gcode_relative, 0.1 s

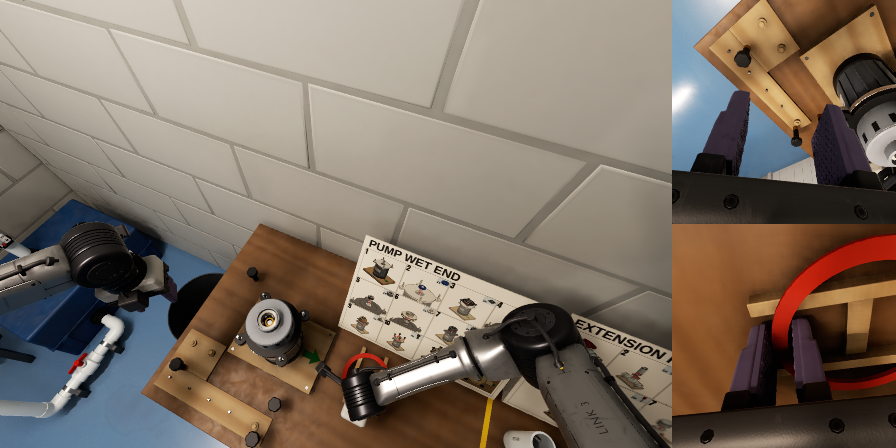R 278 -54 23, 0 0 -100, 90 -43 0, 16. L 445 343 298, 0 0 -100, 29 -96 0, 49. Base. Camera 230 -1 876, 54 -1 -84, -2 -100 0

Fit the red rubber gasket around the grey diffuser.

T1 G91 G1 X0.0 Y0.0 Z0.0 A0.0 B0.0 C0.0 S0.0
